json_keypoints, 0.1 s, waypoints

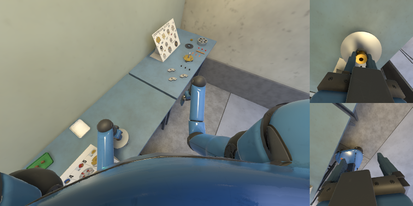R 475 -324 179, 0 0 -100, 0 -100 0, 94. L 332 208 103, 0 0 -100, -42 -91 0, 33. Base. Camera 96 -11 895, 50 -8 -86, -17 -99 0
{"right": {"points": [474.2, -323.6, 299.2, 474.5, -266.7, 179.1, 474.5, -380.7, 179.2]}, "left": {"points": [331.3, 208.7, 222.9, 320.4, 184.5, 102.9, 342.7, 232.3, 102.8]}, "base": [0.0, 0.0, 0.000]}

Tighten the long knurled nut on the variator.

{"right": {"points": [474.4, -323.4, 299.0, 474.7, -266.5, 179.0, 474.7, -380.5, 179.0]}, "left": {"points": [331.5, 208.7, 223.0, 310.8, 184.2, 103.1, 352.6, 232.3, 103.0]}, "base": [-0.2, 0.0, 0.000]}
